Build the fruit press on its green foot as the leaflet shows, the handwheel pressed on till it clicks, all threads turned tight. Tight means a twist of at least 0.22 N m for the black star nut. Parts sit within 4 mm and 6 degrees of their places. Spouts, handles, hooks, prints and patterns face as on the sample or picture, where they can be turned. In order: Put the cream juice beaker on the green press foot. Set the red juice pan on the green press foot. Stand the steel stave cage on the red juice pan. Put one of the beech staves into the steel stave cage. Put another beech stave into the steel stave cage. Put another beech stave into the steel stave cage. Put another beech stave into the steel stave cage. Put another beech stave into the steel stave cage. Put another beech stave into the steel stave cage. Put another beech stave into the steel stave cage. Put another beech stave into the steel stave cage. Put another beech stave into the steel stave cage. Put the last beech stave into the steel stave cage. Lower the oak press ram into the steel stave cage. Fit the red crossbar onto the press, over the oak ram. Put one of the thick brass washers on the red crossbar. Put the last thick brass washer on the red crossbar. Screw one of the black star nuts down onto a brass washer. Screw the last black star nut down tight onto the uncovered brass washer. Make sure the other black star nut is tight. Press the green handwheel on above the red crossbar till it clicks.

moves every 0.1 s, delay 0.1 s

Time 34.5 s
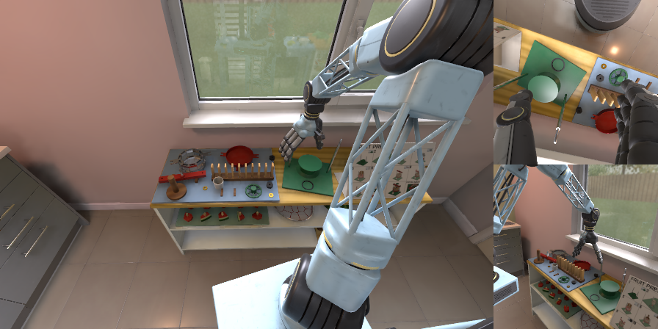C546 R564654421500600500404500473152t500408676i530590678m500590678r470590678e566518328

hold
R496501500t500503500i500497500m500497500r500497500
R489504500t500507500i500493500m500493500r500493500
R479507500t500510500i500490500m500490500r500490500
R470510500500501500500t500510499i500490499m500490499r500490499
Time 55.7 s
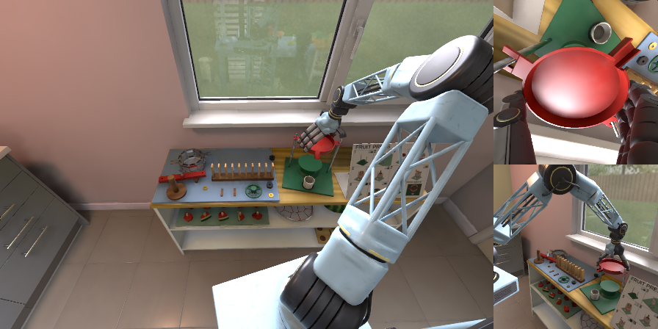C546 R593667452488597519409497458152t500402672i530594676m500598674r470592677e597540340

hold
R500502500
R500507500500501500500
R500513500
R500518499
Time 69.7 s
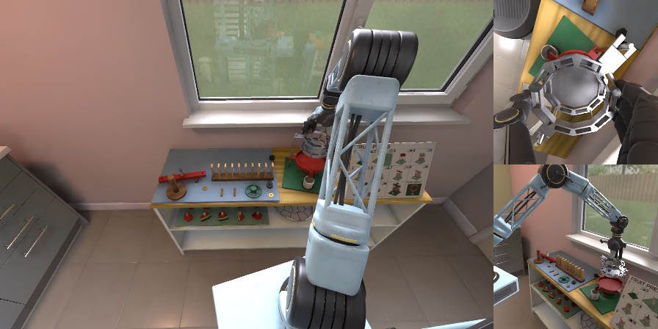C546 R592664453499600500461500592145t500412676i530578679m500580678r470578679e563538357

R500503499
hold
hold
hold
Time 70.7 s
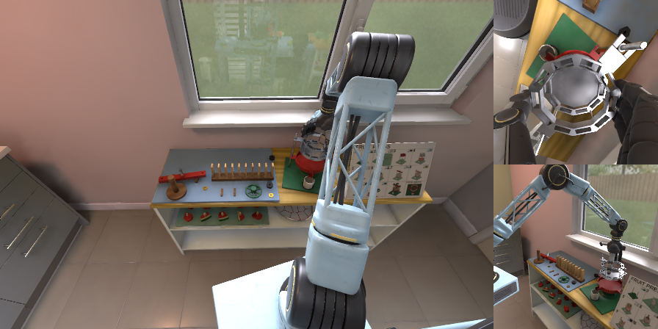C546 R592669453500600500461500592145t500412676i530578679m500580678r470578679e564539358

R500522500500499500500
R500528499
R500529499
R500525500
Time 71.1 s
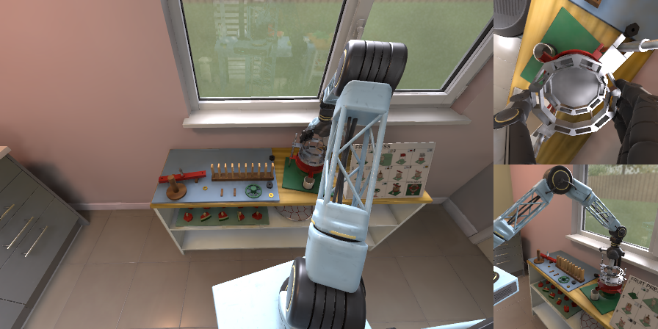C546 R593680453499600500460500592145t500412676i530578679m500580678r470578679e565544362

R499519499
R499513499
R500508500i500489502m500481504
R500506500
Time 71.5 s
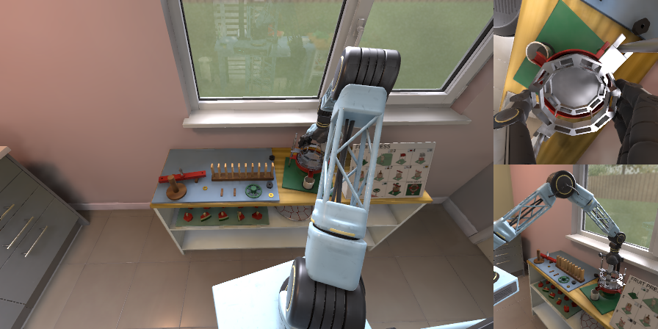C546 R592688453499600500460500592145t500412676i530578679m500580678r470578679e566548366

hold
hold
hold
hold
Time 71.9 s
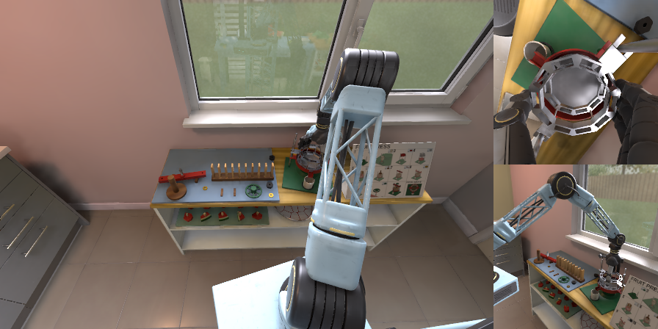C546 R592690453499600500460500592145t500412676i530578679m500580679r470578679e566549366

R500500500t500518505i500492502m500486503r500490502
R500501500t500506502i500497501m500495501r500497501
Rt500499500i500501500m500501500r500501500
hold
Ri500501500m500501500r500501500
R500499499t500500501i500501500r500501500
R500495499t500498500i500503500m500503500r500503500
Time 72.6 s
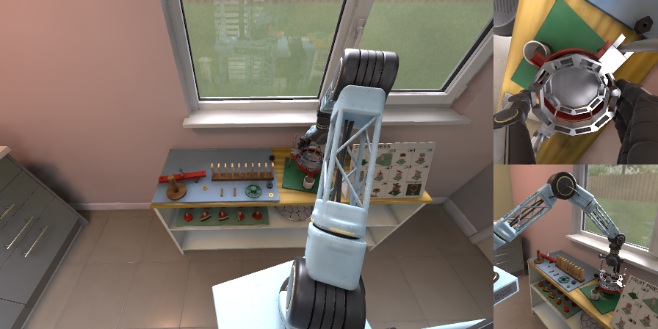C546 R592690453500600500460500592150t500409675i530580679m500582678r470580678e566549367

R500491500t500495499i500510500m500507500r500508500
R500487500t500493497i500513498m500511498r500514498
R500486500t500495498r500510498
R500488500t500498499i500504498
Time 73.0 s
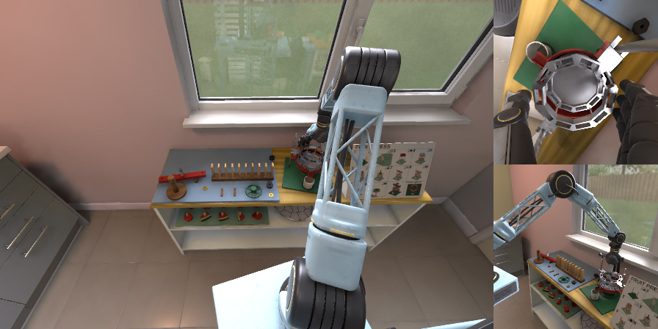C546 R592686453500600500460500592152t500404674i530592678m500592677r470592677e566547365

R500491500
R500495500t500501500
hold
hold
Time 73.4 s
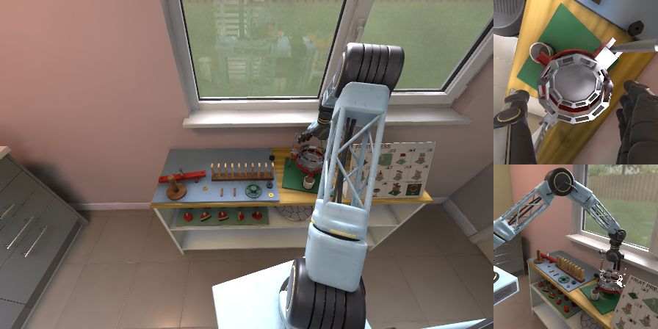C546 R592683453500600500460500592152t500403673i530594676m500594676r470594676e565546364

hold
Ri500501500
Rt500500501i500505498m500499500r500505497
Rt500502501i500514493r500515492
Rt500503502i500523486m500497501r500523487
Rt500504502i500520487r500518489
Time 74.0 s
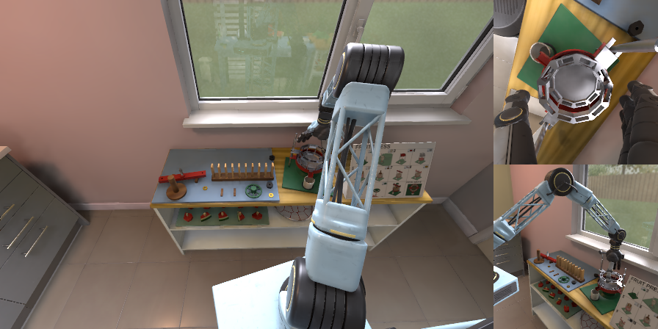C546 R592683453500600500460500592152t500404674i530603672m500593677r470603672e565546364

Ri500515489r500515489
Ri500510492m500499501r500510492
Rm500499501
hold
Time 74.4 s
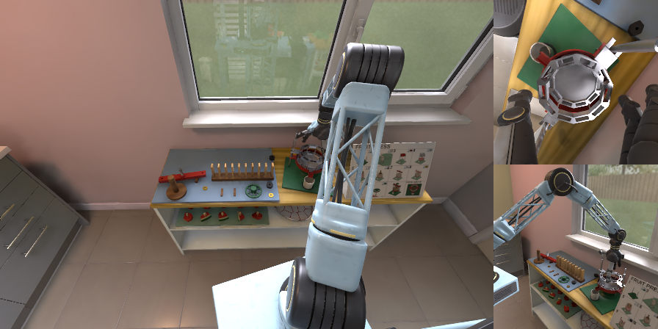C546 R592683453500600500460500592152t500407676i530623658m500591678r470623658e565546364

R500499500t500502500m500497500
R499495499t500505500m500494500
R497491499t500508500m500491500
R493486499500499500500t500510500m500490500
R491481499500498500500t500511500m500490500
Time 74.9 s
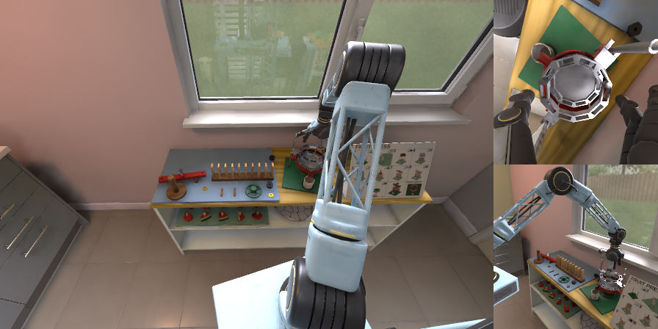C546 R592681453500600500460500592148t500413676i530624657m500584678r470625657e565545363

R489475499500497500500t500509500m500490500
R486471499500496500500t500507500m500490500
R484468499500496500500t500506500m500489500
R482466498499496500500t500506499m500489500
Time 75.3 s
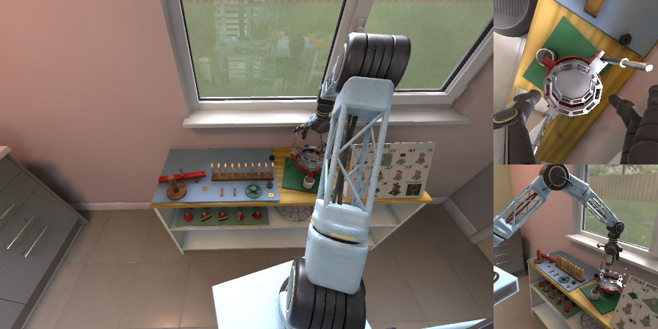C546 R587671452500600500456500590124t500424677i530624657m500571678r470625657e562539358

R481466497499496500500t500507499m500489500
R480469498500495500500t500508499m500489500
R474477498500494500500t500508500m500489500
R468486496499493500500t500508500m500488500
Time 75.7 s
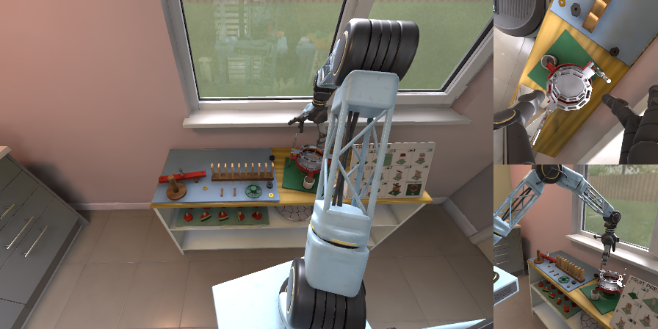C546 R579656451500600500450500587103t500432676i530624657m500558678r470625657e558532352

R464495496499491499500t500509500m500488500
R463501496500491499500t500509500m500488500
R462506496500491500500t500510500m500489500
R463509495500491500500t500510500m500489500
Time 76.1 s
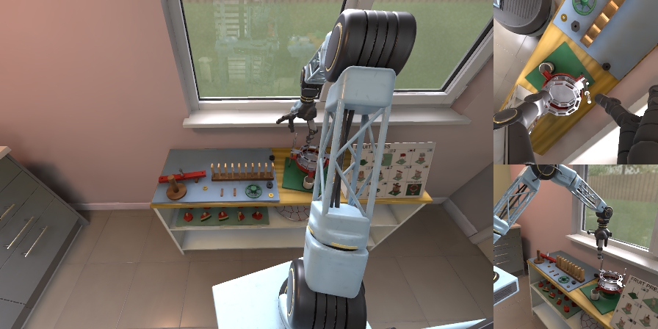C546 R564653450501600500440501580080t500441676i530624657m500544678r470625657e551529349

R464512496500491500500t500509500m500488500
R464512496500492500500t500510500m500488500
R463512496500492500500t500511500m500488500
R464512495500491500500t500512500m500494500
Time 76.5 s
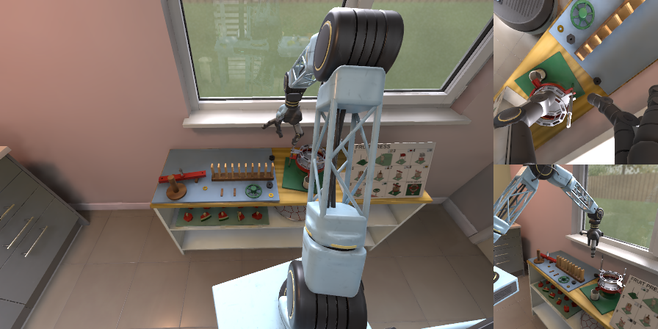C546 R548658448501600500430501571056t500451676i530624657m500530678r470625657e546529350

R465512495500491500500t500512500m500494500
R464511496500492500500t500512500
R463511496500492500500t500512500
R464512496500491500500t500512500
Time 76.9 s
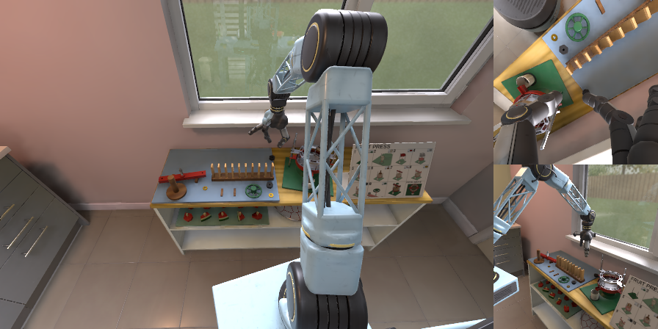C546 R532663446502600500421501562034t500464676i530624657m500522678r470625657e541530351

R465512495499491500500t500503499i500499501m500494498
R464512495499492500500t500509497i500495505m500484494r500497503
R464512496500492500500t500503500i500501500m500501500r500500499
R464512496500491500500t500503500i500501499m500499500r500500499
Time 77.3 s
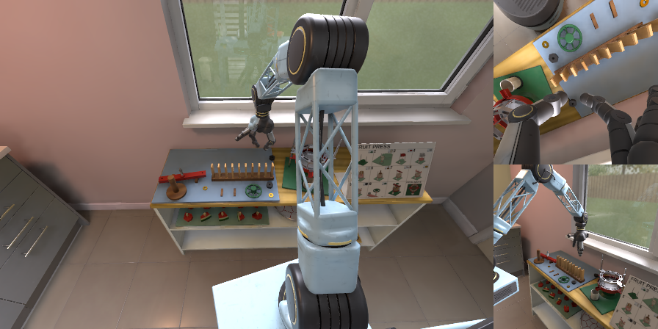C546 R517668445502600499414502551018t500474675i530623658m500515676r470624657e535532354

R464511496500491500500t500501501m500509503r500502498
R463512496500491500500i500502498
R464512495500491500500
R465511495500492500500
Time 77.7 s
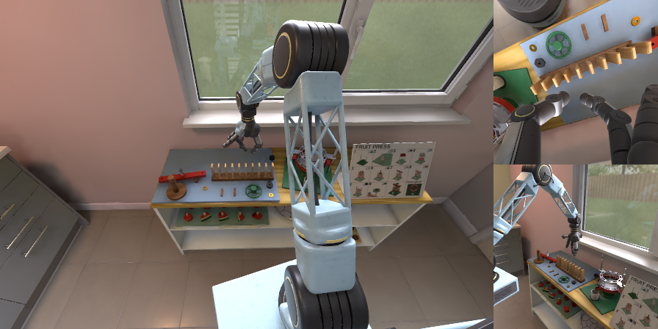C546 R501674443503600500408503539018t500477675i530622660m500519678r470625656e528535356

R464511496500492500500
R464512496500491500500
R464512496500491500500
R464512495500492500500
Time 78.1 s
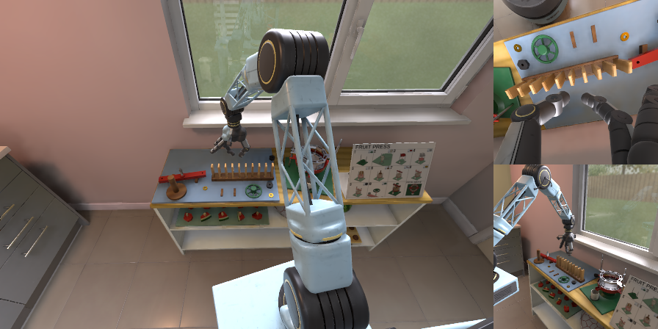C546 R485679441503600500404503526020t500477676i530623659m500520678r470625657e521539359

R464512496500492500500
R464512496500491500500
R466511496500492500500
R468510496500492500500
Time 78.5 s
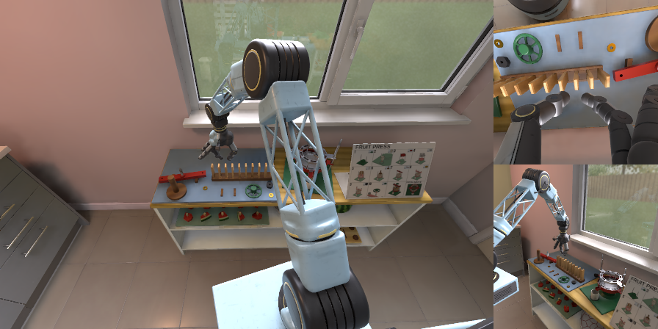C546 R469684440504600499401504514020t500477676i530623659m500520678r470625657e513544362

R472509496500493500500
R476508497500494500500
R481506498500496500500
R485505498500497500500
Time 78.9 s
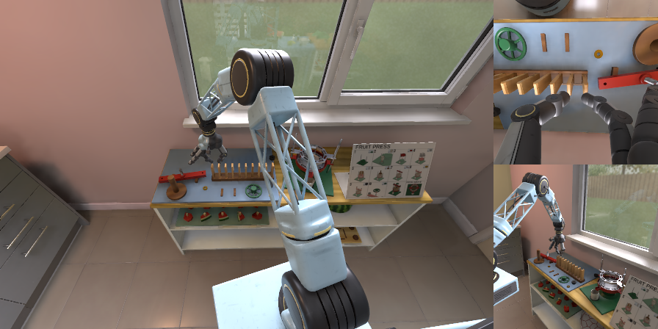C546 R457688439504600500400504503020t500477676i530623659m500520678r470625657e507549364

R490503499501497500500
R494502499
R497501499500499500500
hold
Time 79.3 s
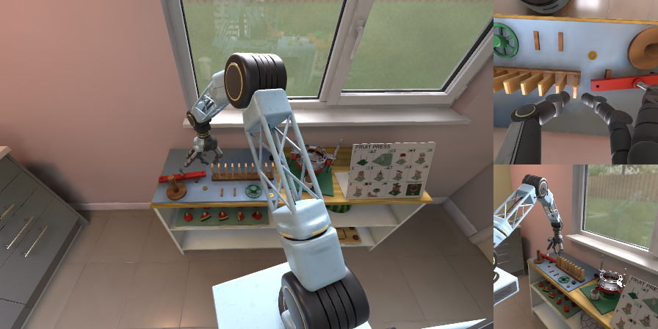C546 R452690438505600500400505499020t500477676i530623659m500520678r470625657e504550365

R500500500
hold
R500501500
R501507500
R501512500
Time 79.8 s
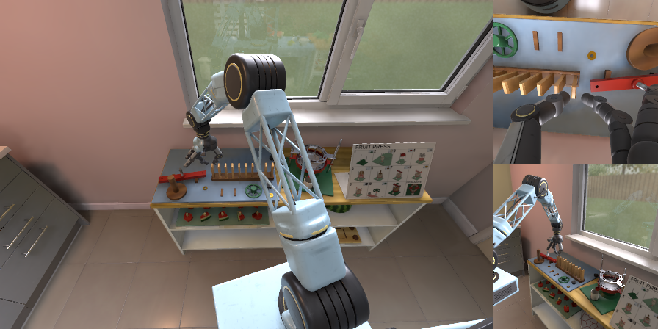C546 R451690438505600500400505499020t500477676i530623659m500520678r470625657e503551365

R500515500
R498514500
R497511500
R497508500
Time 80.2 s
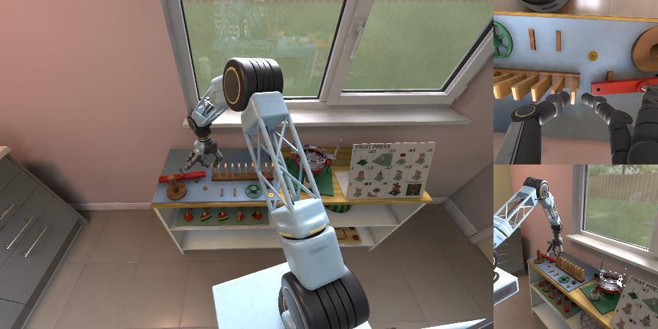C546 R451696438505600500400505499020t500477676i530623659m500520678r470625657e502554367

hold
hold
R500499500
hold
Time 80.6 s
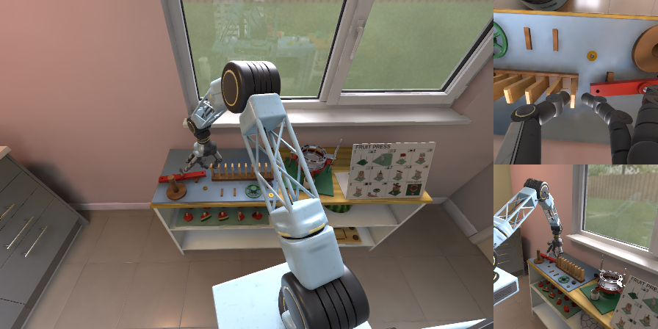C546 R450698438505600500400505499020t500477676i530623659m500520678r470625657e501555368

R500500500t500501500i500502498m500498500
Rt500504500m500495500
hold
Rt500504500m500495500
Rt500504500m500495500
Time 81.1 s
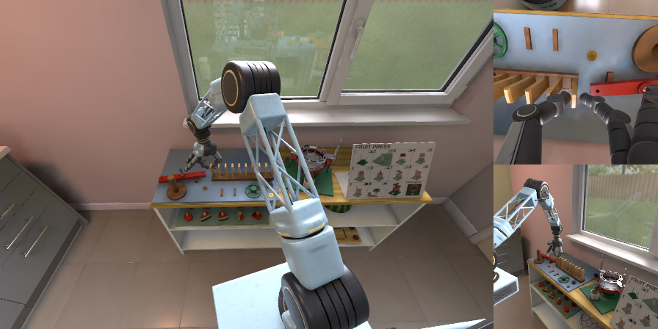C546 R450698438505600500400505499014t500480676i530622659m500517678r470625657e501555368

Rt500504500m500495500
Rt500504500m500495500
Rt500502499i500502498m500496498r500499501
Rt500507497i500499500m500488494r500494505
Rt500512495i500495504m500480490r500493506
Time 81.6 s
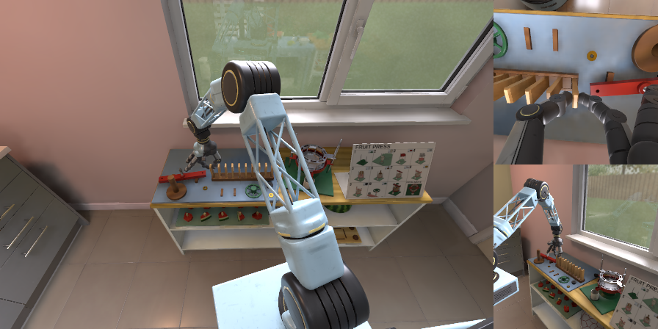C546 R450698438505600500400505499007t500483676i530622659m500513679r470625657e501555368

R500499500t500513494i500493506m500479490r500492506
R499492500t500513494i500494505r500492506
R499483500i500495503r500492506
R499475500i500496503r500492505
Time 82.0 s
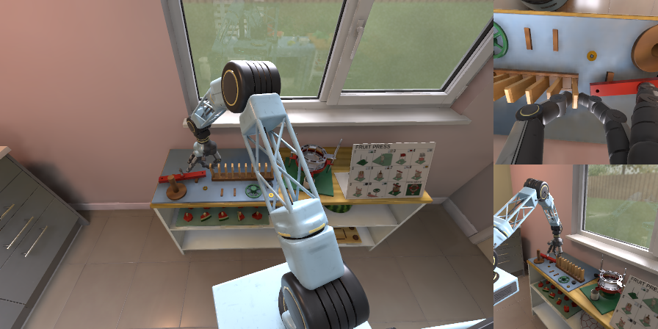C546 R450697438505600500400505499004t500484675i530614666m500511677r470616664e501555367

R501470500i500498501r500492505
R504462501i500501499r500492505
R507457501r500492505
R509460501i500497502r500492505
